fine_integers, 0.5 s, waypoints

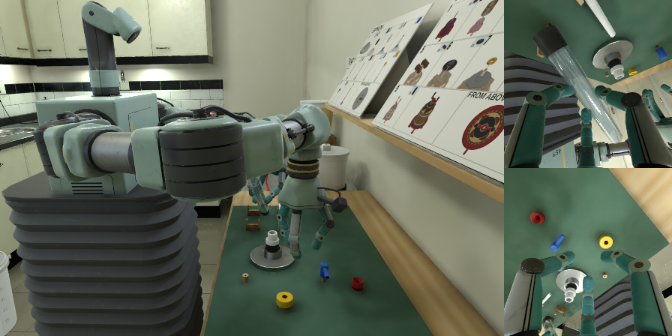R 480 -196 987, 0 0 -100, -99 -17 0, 45, tips 0 -31 147, 26 15 147, -27 15 147. L 396 72 991, -30 -63 -72, 95 -29 -14, 39, tips 0 21 149, 25 -18 148, -25 -18 147. Base. Camera 407 -809 1324, -4 96 -27, 100 3 -2
48036,-19607,98691,-24043,20206,60,4543,0,-3094,14656,2640,1530,14693,-2657,1537,14653,39600,7240,99057,20795,16187,-9541,3929,0,2054,14861,2531,-1815,14756,-2547,-1810,14723,0,0,0

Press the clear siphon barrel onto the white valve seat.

48104,-19662,98657,-24046,20212,54,4562,0,-3104,14654,2654,1527,14687,-2686,1566,14649,41493,505,103410,18531,11562,-14132,2431,0,-625,13435,1476,-49,14111,-1480,39,14062,0,13,3
